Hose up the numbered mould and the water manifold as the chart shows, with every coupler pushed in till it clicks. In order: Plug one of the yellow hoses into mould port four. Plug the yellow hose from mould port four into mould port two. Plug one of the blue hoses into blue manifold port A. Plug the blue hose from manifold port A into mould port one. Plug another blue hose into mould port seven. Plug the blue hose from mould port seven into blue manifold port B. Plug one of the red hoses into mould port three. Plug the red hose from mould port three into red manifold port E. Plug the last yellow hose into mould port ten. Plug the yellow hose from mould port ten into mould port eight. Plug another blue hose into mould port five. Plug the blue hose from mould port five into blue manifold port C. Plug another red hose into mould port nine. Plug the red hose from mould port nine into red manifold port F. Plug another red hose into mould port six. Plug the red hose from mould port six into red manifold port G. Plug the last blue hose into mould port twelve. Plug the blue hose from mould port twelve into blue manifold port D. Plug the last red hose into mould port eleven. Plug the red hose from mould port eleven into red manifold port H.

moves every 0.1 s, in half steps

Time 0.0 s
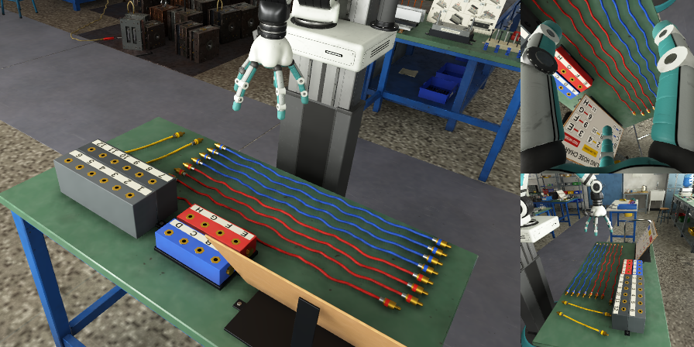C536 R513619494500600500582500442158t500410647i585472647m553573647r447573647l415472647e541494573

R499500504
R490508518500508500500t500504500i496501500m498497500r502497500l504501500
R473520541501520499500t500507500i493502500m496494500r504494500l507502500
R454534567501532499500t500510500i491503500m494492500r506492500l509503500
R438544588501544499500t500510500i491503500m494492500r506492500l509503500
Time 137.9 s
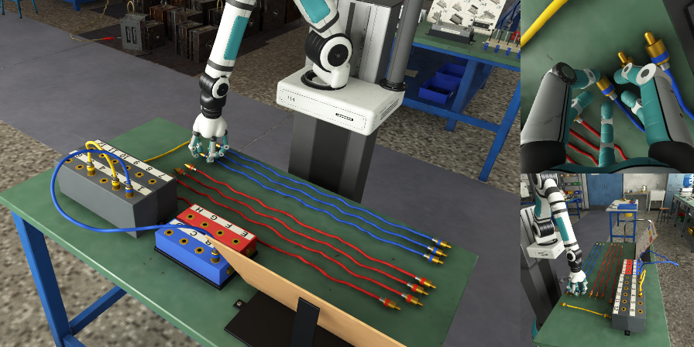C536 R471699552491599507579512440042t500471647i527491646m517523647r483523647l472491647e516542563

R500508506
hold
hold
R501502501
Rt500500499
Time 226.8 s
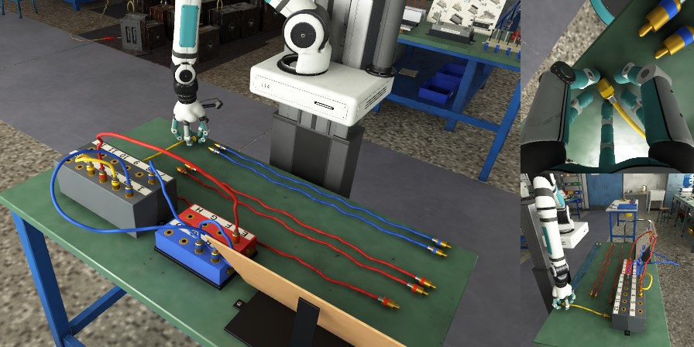C536 R457700577508599509432513428042t500471646i527491647m516523647r483524647l473491647e473538568

Rt500499501i495502500m497495500r503496500l505502500
R501502501r503496500l505502500
R501502501500500500500t500499500i495502500m496495500r503496500l506502500
Ri495502500m496495500r503496500l506502500
R501502501503500497500i495501500m496495500r503496500l506502500
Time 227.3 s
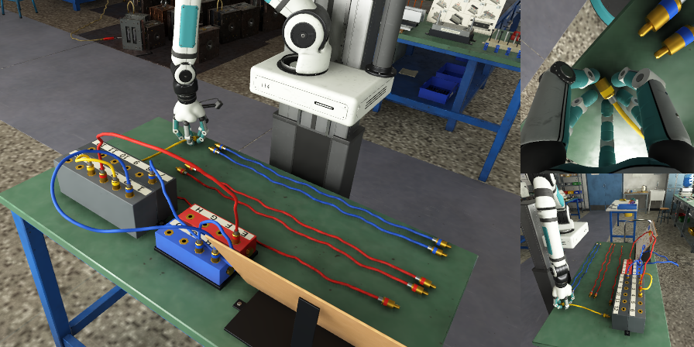C536 R457700577509599510432513428032t500470646i521494647m512516648r487518647l480493647e473538567

R500502500506500494500i494501500m496494499r503496500l506502499
R500500497511500489500i494502499m496494499r503495499l506502499
R500498497519500482500i494502499m499499499r504495499l506502499
R499496496526500475500i495502500r501500500l501500500
R499498496530500474500t500502499i498501499m497497498r502499499l502501498
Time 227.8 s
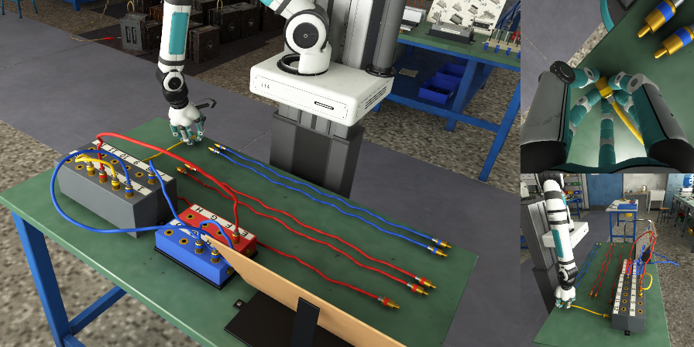C536 R456699577525593526436536432028t500470647i515495648m510513647r489514647l484495647e469541560

R496498496530500474500r501499499
R497498497529500472500i499500498m497497499
R499498496529500472500l502500499
R499500496531500472500
R499500496531500472500
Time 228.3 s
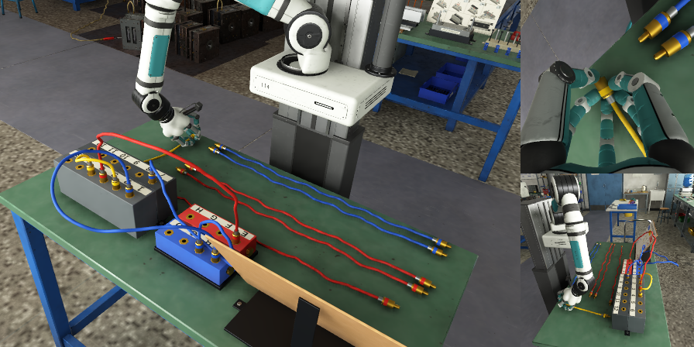C536 R456698576547573550449568447026t500471646i515495646m509512647r489514647l484495647e461553549

R499500496529500472500
R499498496529500472500
R500494497527500473500
R501496499517500483500
hold
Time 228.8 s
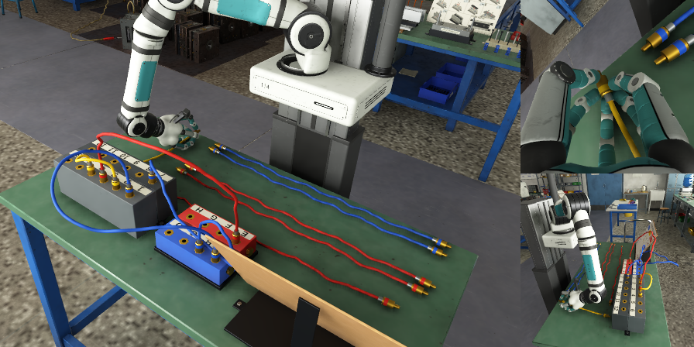C536 R455696576560550563466587464024t500471646i515495646m508512647r490513646l484494647e455569542

hold
hold
hold
hold
hold
R503500500
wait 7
Rt500503499i495502497m496495496r503496497l507502497
Rt500507498i490503495m493490494r506492495l512504494
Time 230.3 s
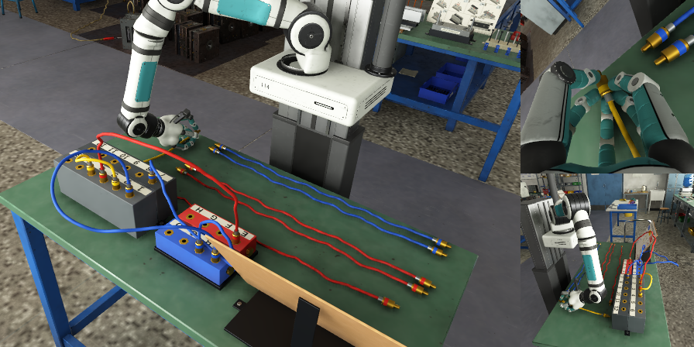C536 R456696576560550563465587464021t500473645i515495646m508511646r491512645l485494646e455569541

Rt500509496i486504492m491487491r508489492l516506491
Rt500507497l515506491
Ri487505492
hold
R503494500t500501500
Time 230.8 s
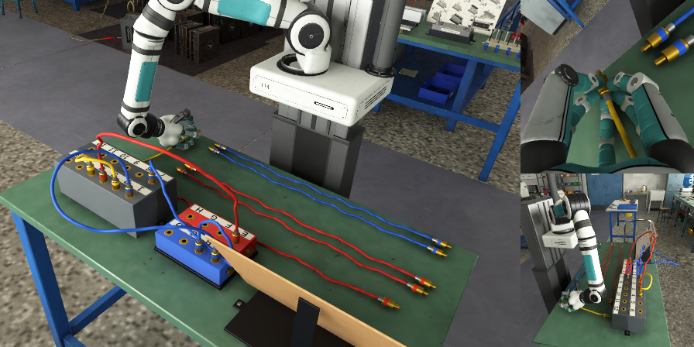C536 R456696576560550563465587464013t500479643i514494645m507509645r492509644l485494646e455569541

R503468500501498504500
R503434500501496507500
R503398500500496508500
R504374499501498513500l515507491
R496364487507502524500i487506492
